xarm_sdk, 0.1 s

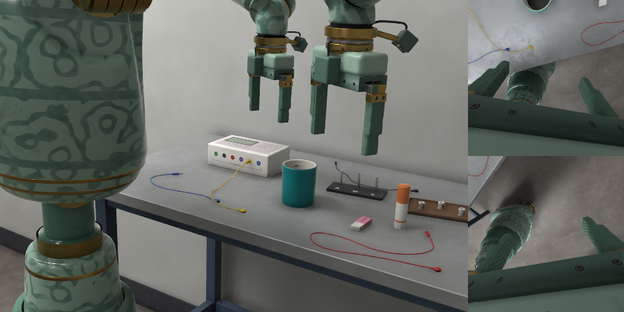R 311 -434 1091, 0 0 -100, 0 -100 0, 110. L 407 -59 1043, 0 0 -100, 0 -100 0, 110. Base. Camera -183 -1068 1296, 43 85 -29, 89 -45 2
right.set_servo_cartesian([311.4, -433.8, 1091.3, -180.0, 0.1, 0.0])
right.set_gripper_position(850)
left.set_servo_cartesian([407.4, -58.9, 1042.9, -179.9, 0.1, 0.0])
left.set_gripper_position(850)
base.move(0.0, 0.0, 0.0)

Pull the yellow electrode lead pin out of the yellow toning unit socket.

right.set_servo_cartesian([311.3, -433.6, 1091.5, -180.0, 0.0, 0.0])
left.set_servo_cartesian([410.8, -48.1, 1038.5, -179.9, 0.1, 1.0])
left.set_gripper_position(796)
base.move(-0.1, 0.2, 0.0)
